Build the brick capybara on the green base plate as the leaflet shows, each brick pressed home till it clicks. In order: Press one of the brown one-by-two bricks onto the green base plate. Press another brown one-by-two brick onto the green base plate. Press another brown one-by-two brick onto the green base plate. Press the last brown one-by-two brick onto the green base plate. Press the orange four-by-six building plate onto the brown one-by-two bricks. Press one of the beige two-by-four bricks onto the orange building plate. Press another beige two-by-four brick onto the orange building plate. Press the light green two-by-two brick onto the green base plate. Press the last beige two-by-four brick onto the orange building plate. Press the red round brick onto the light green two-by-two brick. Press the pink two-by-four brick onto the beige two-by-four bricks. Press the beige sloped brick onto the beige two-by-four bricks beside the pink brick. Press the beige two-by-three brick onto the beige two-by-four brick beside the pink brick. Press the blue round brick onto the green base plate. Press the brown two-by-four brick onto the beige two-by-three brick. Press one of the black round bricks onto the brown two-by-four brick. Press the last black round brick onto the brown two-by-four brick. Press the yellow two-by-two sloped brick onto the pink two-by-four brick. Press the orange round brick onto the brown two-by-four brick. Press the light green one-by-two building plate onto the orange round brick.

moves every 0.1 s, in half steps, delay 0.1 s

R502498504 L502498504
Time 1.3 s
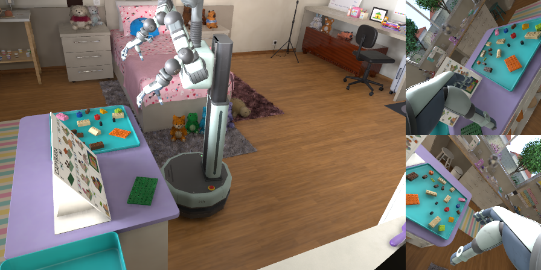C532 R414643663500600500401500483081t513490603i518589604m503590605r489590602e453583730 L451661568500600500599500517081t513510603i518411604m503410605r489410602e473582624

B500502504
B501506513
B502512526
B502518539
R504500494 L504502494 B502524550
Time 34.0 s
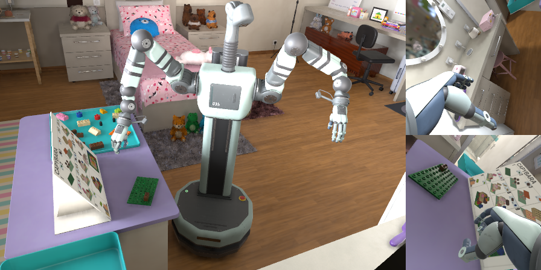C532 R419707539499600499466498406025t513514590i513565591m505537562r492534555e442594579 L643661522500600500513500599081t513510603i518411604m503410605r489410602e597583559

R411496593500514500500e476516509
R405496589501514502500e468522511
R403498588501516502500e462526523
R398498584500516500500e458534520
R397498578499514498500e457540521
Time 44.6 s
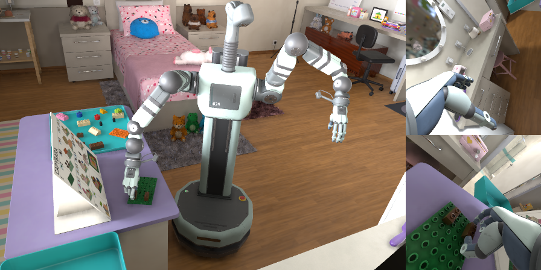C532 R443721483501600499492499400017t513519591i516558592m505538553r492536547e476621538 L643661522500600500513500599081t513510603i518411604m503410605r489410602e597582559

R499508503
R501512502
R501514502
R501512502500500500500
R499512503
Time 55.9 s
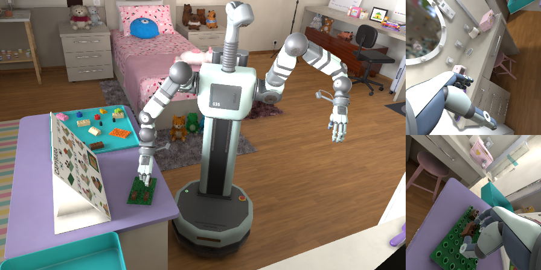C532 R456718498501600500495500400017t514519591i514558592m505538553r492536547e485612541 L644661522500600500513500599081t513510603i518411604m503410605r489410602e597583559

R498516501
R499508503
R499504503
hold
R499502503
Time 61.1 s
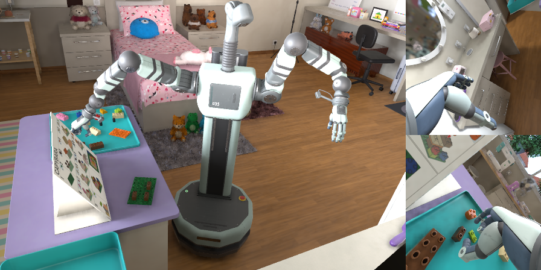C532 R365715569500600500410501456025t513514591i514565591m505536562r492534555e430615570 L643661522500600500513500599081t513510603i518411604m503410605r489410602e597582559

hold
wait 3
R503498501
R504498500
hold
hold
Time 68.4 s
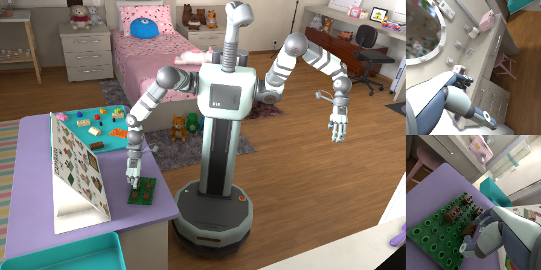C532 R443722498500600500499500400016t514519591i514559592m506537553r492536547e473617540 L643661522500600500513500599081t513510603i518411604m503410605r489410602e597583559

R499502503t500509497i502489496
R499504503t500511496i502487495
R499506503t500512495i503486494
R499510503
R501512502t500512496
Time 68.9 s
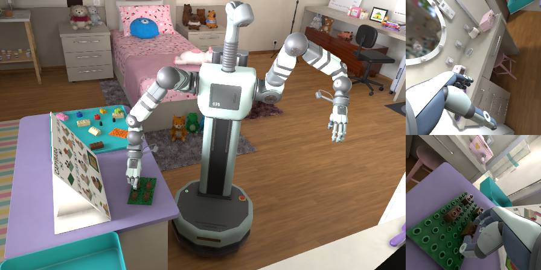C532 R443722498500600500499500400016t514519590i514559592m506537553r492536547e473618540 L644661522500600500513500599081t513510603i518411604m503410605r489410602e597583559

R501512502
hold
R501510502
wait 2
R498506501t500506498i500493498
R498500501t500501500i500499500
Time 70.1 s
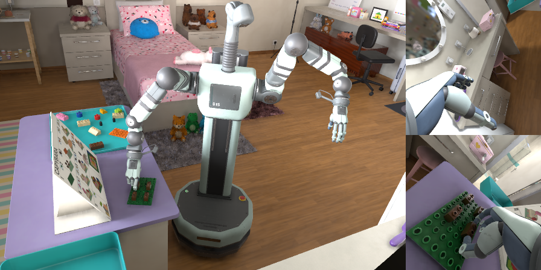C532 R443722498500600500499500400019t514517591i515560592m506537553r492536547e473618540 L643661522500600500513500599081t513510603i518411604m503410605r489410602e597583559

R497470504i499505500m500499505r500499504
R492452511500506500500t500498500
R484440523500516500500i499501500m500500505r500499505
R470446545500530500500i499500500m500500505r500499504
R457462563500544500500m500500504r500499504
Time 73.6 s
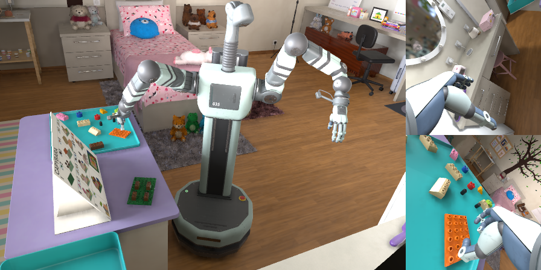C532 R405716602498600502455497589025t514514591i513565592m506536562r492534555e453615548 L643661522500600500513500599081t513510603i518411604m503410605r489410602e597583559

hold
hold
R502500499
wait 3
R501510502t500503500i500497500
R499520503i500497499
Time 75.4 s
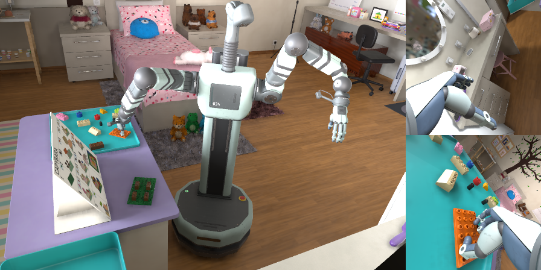C532 R405724602499600502455497589019t514517590i514562591m505536563r492534556e449623547 L643661522500600500513500599081t513510603i518411604m503410605r489410602e597583559

Rt500499502
Rt500498502
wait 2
Rt500503500i500497500
Rt501504500i501495500
Rt501504500
Ri501495500
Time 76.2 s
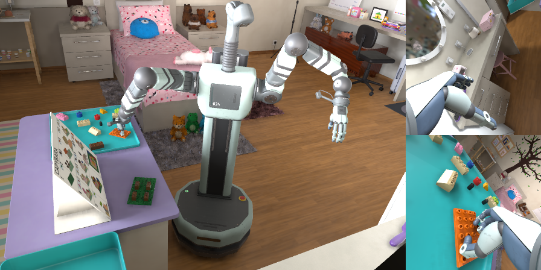C532 R405724602499600502455498589016t514519590i514559591m505536563r492534556e449622547 L644661522500600500513500599081t513510603i518411604m503410605r489410602e597583559

Rt500499500i500499500
Rt500502500i500497499m500500498r500500498
Rt500504499i500496498m500500497
Rr500500497
R500498500t501505499i501494498m500500497
R501486502m500500497r500500498
R500462500r500500498
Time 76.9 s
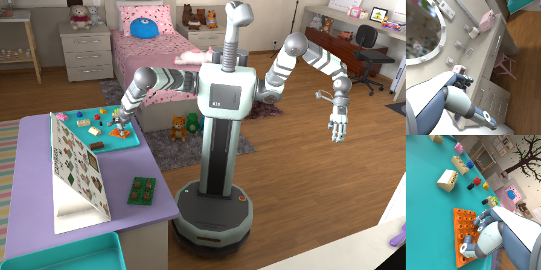C532 R405724601499600502455498589016t514520590i514559591m506537559r492534553e449622547 L643661522500600500513500599081t513510603i518411604m503410605r489410602e597583559

R501436493501496502500m500500497r500500498
R505428469501486502500
R508440434500474500500m500500497r500500498e582456490
R512460408500460500500
R515482391500450500500
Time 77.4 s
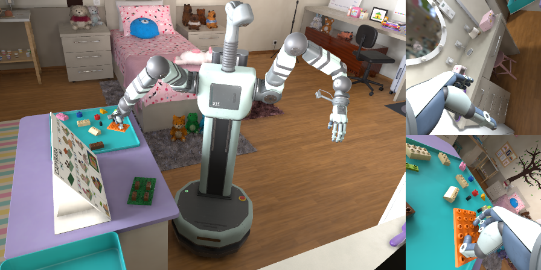C532 R406709591498600502442497582016t514519591i514559592m506537555r492534550e462610547 L643661522500600500513500599081t513510603i518411604m503410605r489410602e597583559

R519496387500446500500t500505498m500501499r500501498
R524500387500444500500
R529502389499442498500
R537502392499444498500e551490505
R543500395500444500500m500500499r500501499e525472519
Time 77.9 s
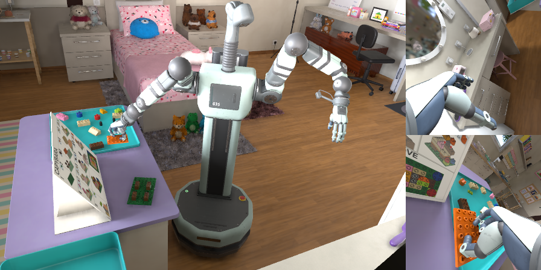C532 R412708559497600501409497541016t514519591i514559592m506538553r492535548e484609543 L643661522500600500513500599081t513510603i518411604m503411605r489410602e597582559

R546500396500444500500e507466523
R550500396499444498500e502474519
R554500399499444498500e504482514
R557500400498444501500e504490509
R559500401498444501500e501494506
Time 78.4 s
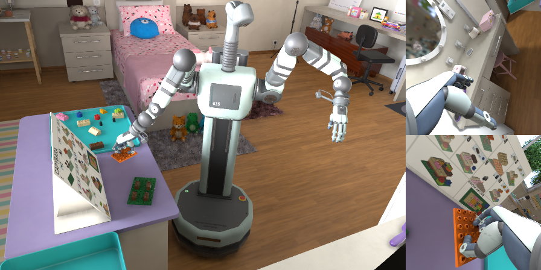C532 R427708529497600500401497487016t514519591i514559592m506537552r492536547e488602548 L643661522500600500513500599081t513510603i518411604m503410605r489410602e597582559

R560500403499444498500e495496503
R560502403499446498500e498504496
R557504406499450498500e506514490
R555510412499456498500e508522485
R547518427500468500500e504528480
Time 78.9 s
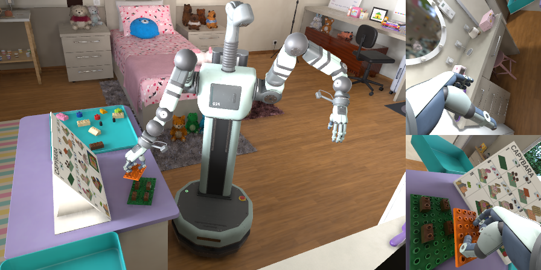C532 R443708502498600498420497441016t514519591i514559592m506537552r492536547e489602548 L643661522500600500513500599081t513510603i518411604m503410605r489410602e597582559

R534526446500482500500e490530478
R520528468499492498500e480526481
R507524488e486520485
R500516500
R499506503
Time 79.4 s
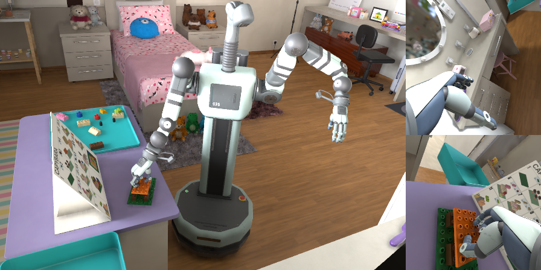C532 R450715490499600498428498431016t514519591i514559592m506537552r492536547e487609544 L643661522500600500513500599081t513510603i518411604m503410605r489410602e597582559

hold
hold
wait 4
R497498504
hold
hold
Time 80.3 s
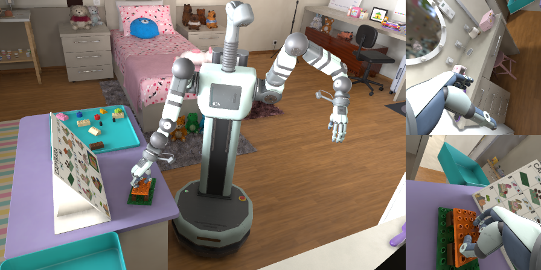C532 R450715491499600498428497431016t514519591i514559592m506537552r492536547e487609543 L644661522500600500513500599081t513510603i518411604m503410605r489410602e597582559

hold
R497506499499496498500
R497512499498494496500
R497510499501496497500
R498506501
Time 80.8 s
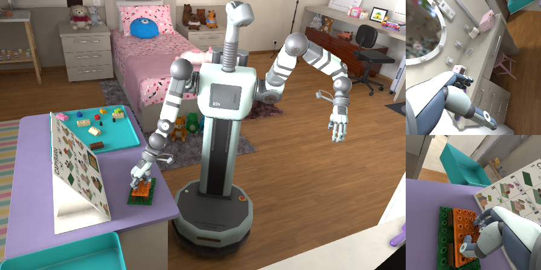C532 R449717490500600498429498429016t514519591i514559592m506537552r492536547e486610543 L644661522500600500513500599081t513510603i518411604m503410605r489410602e597582559

R499504503
R499502503
hold
hold
R499506503
R499510503498498501500t499505498
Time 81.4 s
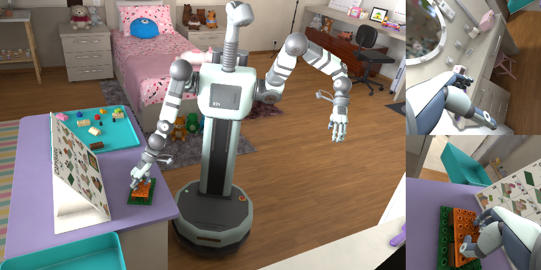C532 R449717490500600498430499429016t514519590i514559591m506537552r492536547e485611542 L644661522500600500513500599081t513510603i518411604m503410605r489410602e597582559

R501516502499498503500
R501522502502500504500
R498526501
R498528501t500504499
R498530501
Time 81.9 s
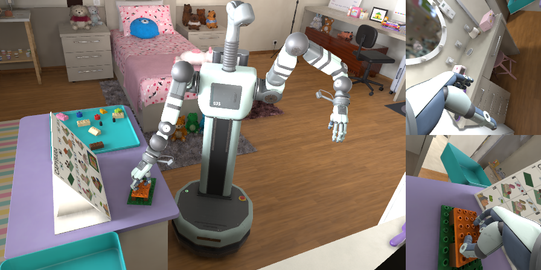C532 R449718490498600497430496429016t514519590i514559591m506537552r492536547e486612541 L644661523500600500513501599081t513510603i518411604m503410605r489410602e597582559

R498532501
hold
hold
R499520503t500502500i500497500
R499508503t500501500i500500501
R498502501t500499500i500501500
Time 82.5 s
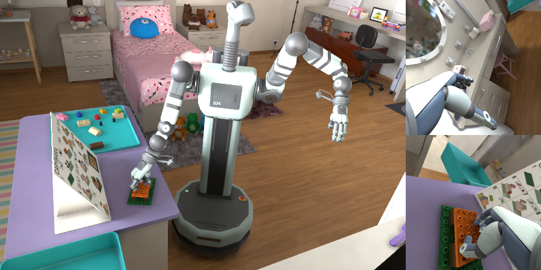C532 R449718490499600498430497429017t514519590i514559590m506537552r492536547e485612541 L644661522500600500513500599081t513510603i518411604m503411605r489410602e597583559

R498498501499500503500
Rt500498500i500501500
R500496504
R500490504
R499484503i500501500m500500501r500500501
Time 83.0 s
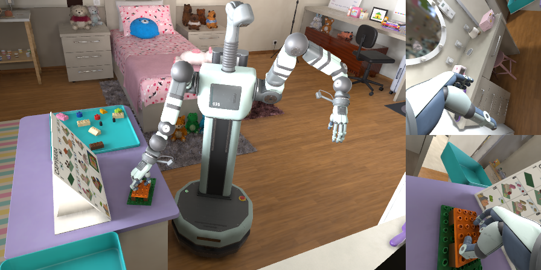C532 R449718490498600498430497429019t514517590i514560591m506537552r492536547e486612542 L644661522500600500513500599081t513510603i518411604m503410605r489410602e597582559

R498486501m500499505r500499504
R498490501i500501501m500500506r500499505
Rt500500501m500500505r500499505
Rm500500505r500499504
Rr500499504
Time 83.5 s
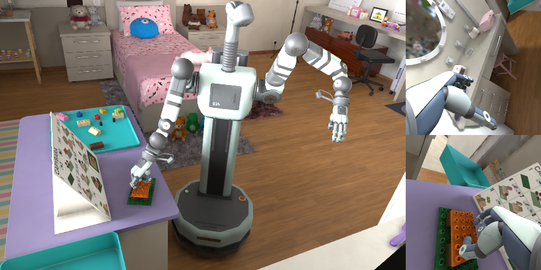C532 R449715490498600498430497429020t514517590i514561591m506537558r492535552e487609543 L644661522500600500513500599081t513510603i518411604m503410605r489410602e597582559

Rm500500503
Rt500502500i500498500
R490502502501500497500t501505500i500495500
R482504504503500496500
R479504503i500495500
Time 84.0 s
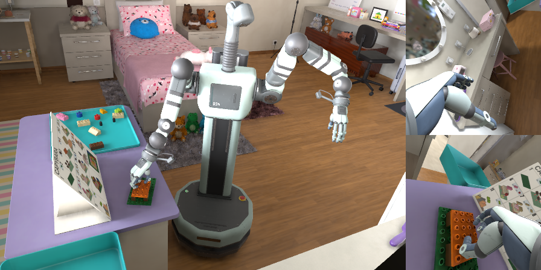C532 R449715490498600498430497429017t514519591i514559591m506537562r492534555e486609543 L644661522500600500513500599081t513510603i518411604m503411605r489410602e597582559

R484504503501500497500t500502500i501495500
Rt500502500i501495500
Rt500502500i501495500
Rt500503500i500495500
Rt500503500i500495500
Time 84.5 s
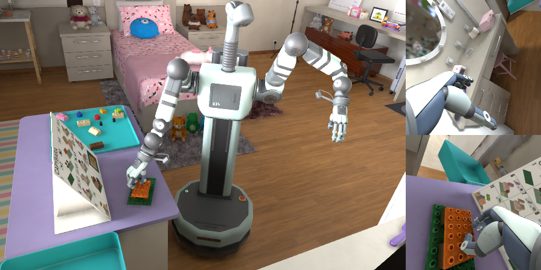C532 R445716490500600499430499429008t514524591i515552592m506537562r492534555e483610543 L643661522500600500513500599081t513510603i518411604m503410605r489410602e597582559

Rt500504500i500495500
Ri501495500
Rt500503500i501495500
Rt500504500
R498500501t500505500
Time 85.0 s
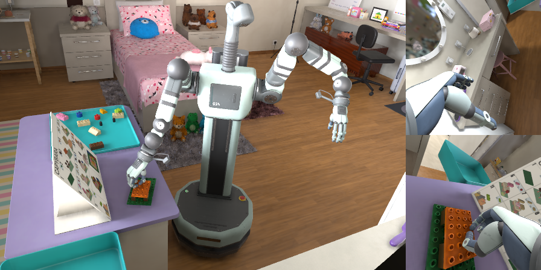C532 R446716490500600499430499429000t514528591i516544592m506537562r492534555e483610543 L644661522500600500513500599081t513510603i518411604m503410605r489410602e597582559

R498506501t500505500
R499512503t500505499
R499514503t500503499i500499499
R499516503t500502499i500497498m500500499r500500499
R498522501t501504498i501495497m500500497r500500497
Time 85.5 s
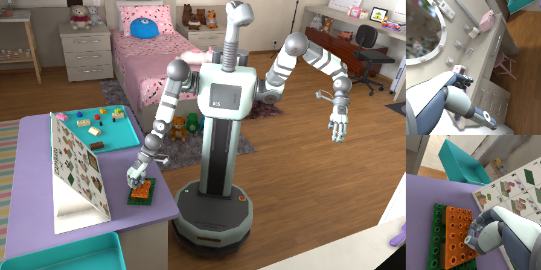C532 R446718490500600499430499429000t514534590i516543592m506537562r492534555e482611542 L644661522500600500513500599081t513510603i518411604m503410605r489410602e597582559

R496526502502500499500
R498526501m500500497r500500497
R499530503m500500497
R499532503r500500498
Rm500500497r500500498
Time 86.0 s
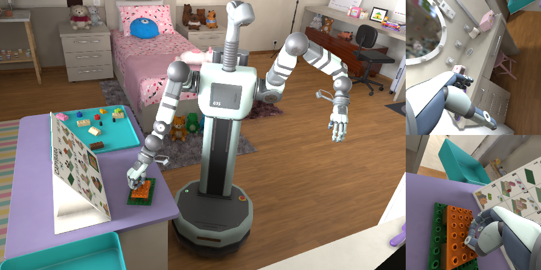C532 R445719490499600498430498429000t514533588i517541590m506537558r492534552e482613541 L644661523500600500513501599081t513510603i518411604m503410605r489410602e597582559

R499532503r500500498
Rm500500498r500500498
R499524503m500500498r500501498
R499514503
R499506503
R499498503m500501499r500501499
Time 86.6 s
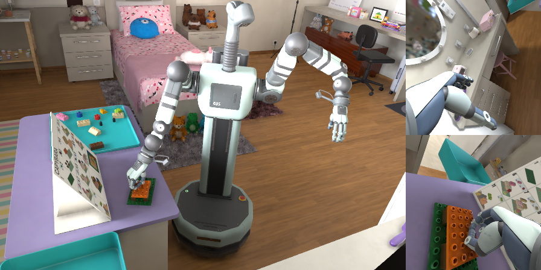C532 R445719490500600499430499429000t514533588i517541590m506537554r492535548e482612541 L644661522500600500513500599081t513510603i518411604m503410605r489410602e597583559

R499488503
R500478504r500501499
R500482504
R500492504
hold
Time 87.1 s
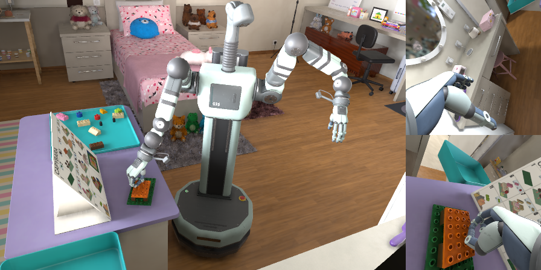C532 R445715491500600500430500429000t514534590i517542591m506538553r492536547e482609543 L644661522500600500513500599081t513510603i518411604m503410605r489410602e597582559

hold
R498488501
R497474504t500499500i499501499m500499502r500500502
R489462519500502500500t500490502i498511500m500500505r500498505
R475456536500506500500t500485501i498519500m500498507r500498507
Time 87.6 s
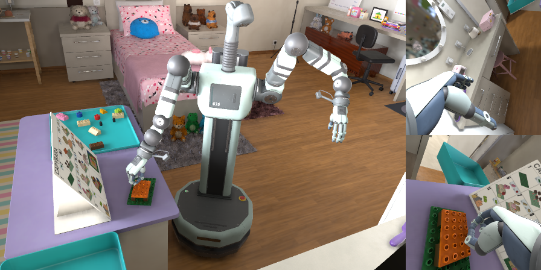C532 R445712491500600500430500429000t514533590i517543591m506537554r492536548e483607545 L644661522500600500513500599081t513510603i518411604m503410605r489410602e597582559

R455466564500512500500t499485502i497518501m500499507r500499505
R438480589500518500500r500500504
R430492600500524500500t500496499i499504500
R429498602498528501500
R429498602498530501500
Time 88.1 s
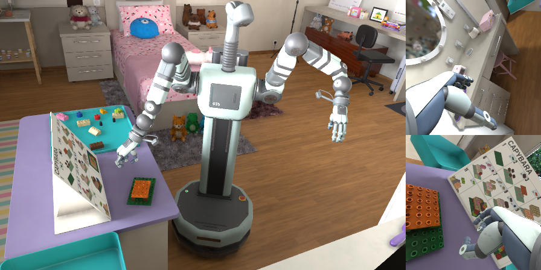C532 R431705512500600499419499441020t513517591i514562592m506536562r492534555e477597553 L643661522500600500513500599081t513510603i518411604m503410605r489410602e597582559

R430498604500530500500e463492520
R430498604501530502500e460494519
R430498604501530502500e451494523
R430500604500530500500
R431500606500530500500
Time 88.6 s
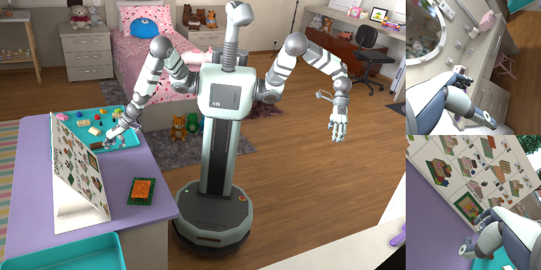C532 R412705541499600499406499467020t514517590i514562592m506536562r492534555e464594560 L643661522500600500513500599081t513510603i518411604m503410605r489410602e597582559

R433498607501530502500
R440498611501530502500
R447498612498532501500
R450498614499532503500
R457498618501530502500
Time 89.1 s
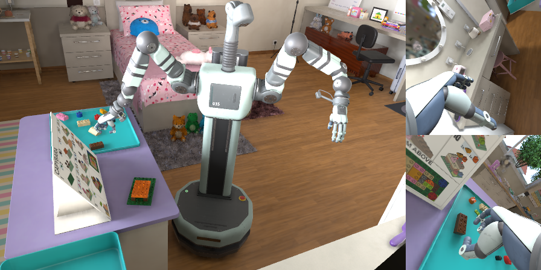C532 R395706572498600499400498496020t514517590i514562592m506536562r492534555e449593571 L643661522500600500513500599081t513510603i518411604m503410605r489410602e597582559

R466500620500530500500
R475500620500530500500e473512522
R483498623501530502500e477516511
R497498623501530502500e474518510
R508500625500530500500e470518516
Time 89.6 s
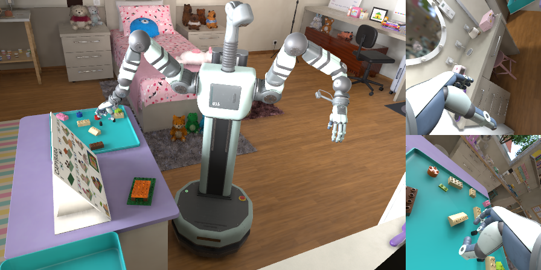C532 R388706605498600500403498525020t514517590i514562592m506536562r492534555e440595581 L643661522500600500513500599081t513510603i518411604m503410605r489410602e597583559

R513500625500530500500e466526516
R514502622501528502500e463526529
R513512611501522502500e456534534
R512522596500516500500e453546531
R509530571500510500500e459544531
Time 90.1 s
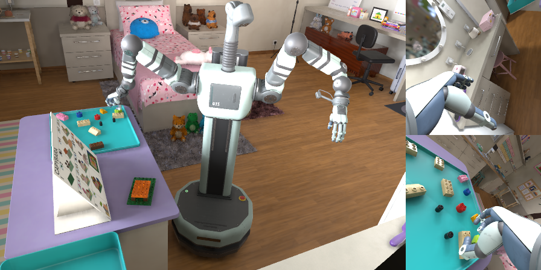C532 R391708637498600501412497548020t514517590i514562592m506536562r492534555e429602588 L643661522500600500513500599081t513510603i518411604m503410605r489410602e597583559

R507536543501506502500
R503530521
R503522507
R501510502
R501502502
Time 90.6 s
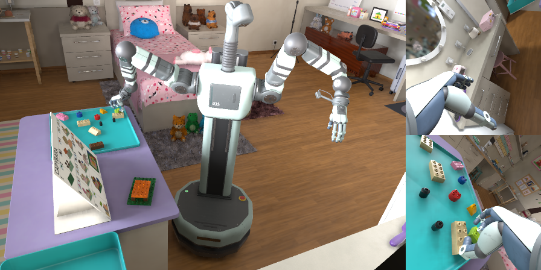C532 R392716646497600502414497551020t514517590i514562592m506536562r492534555e421612595 L643661522500600500513500599081t513510603i518411604m503410605r489410602e597583559

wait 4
R503498501
hold
R503500501
hold
hold
hold
R503504501
R503512501
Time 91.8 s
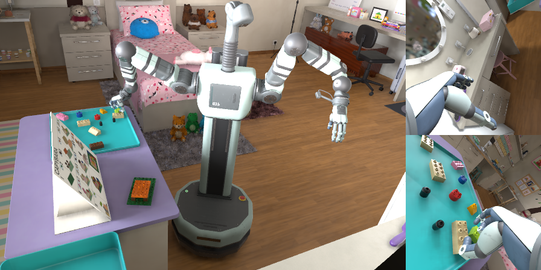C532 R393716646497600502414497551020t514517590i514562592m506536562r492534555e421612595 L643661522500600500513500599081t513510603i518411604m503410605r489410602e597583559

R504520503
R504526503500502500500
R501520502
R501512502
hold
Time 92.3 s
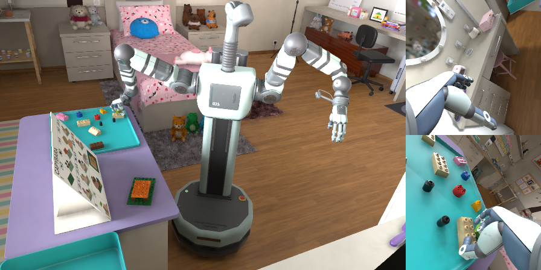C532 R393721646497600502415497552020t514517590i514562592m506536562r492534555e419615596 L643661522500600500513500599081t513510603i518411604m503410605r489410602e597583559

R503500501
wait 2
Rt500501500i500498500
Rt500505500i500495500
hold
Ri501495500
Rt500499500i500498499
